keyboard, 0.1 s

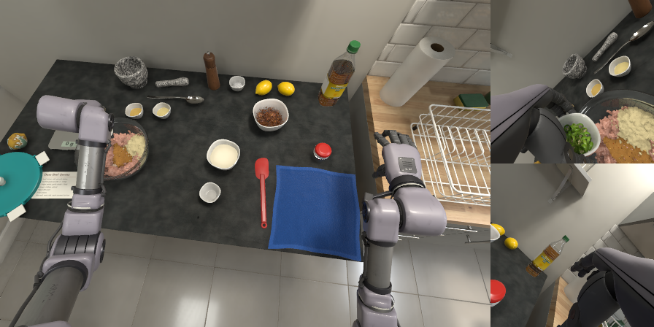R 381 543 267, 22 84 51, 5 -53 85, 96, tips 15 -12 123, 26 105 124, 5 106 125, -16 106 122, -40 102 103. L -472 577 386, -29 95 -6, 19 0 -98, 60, tips 15 -8 124, 24 -85 126, 5 -81 126, -12 -43 56, -28 -40 51. Base. Head 7 66. Camera 758, 0 91 41, 100 0 0

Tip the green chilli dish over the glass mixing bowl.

L> d2 k1 j4 x15
